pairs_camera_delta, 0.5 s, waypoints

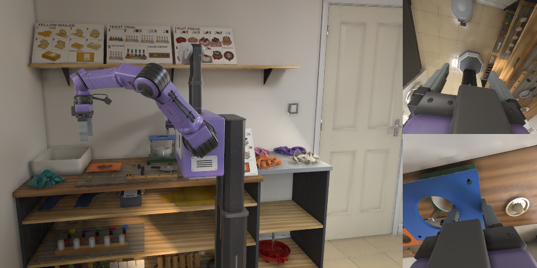R -207 25 2184, 1 98 18, 98 -4 18, 51. L -447 5 1178, 0 98 17, -18 -17 97, 94. Base. Camera 1417, 0 -98 -17

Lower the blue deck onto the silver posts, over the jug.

R: position x=+0 y=+12 z=+2 rotation rx=-0.1 ry=+0.4 rz=+0.3 grip=-10 | L: position x=+0 y=+0 z=+0 | base forward=+0 left=+0 turn_left=+0.0
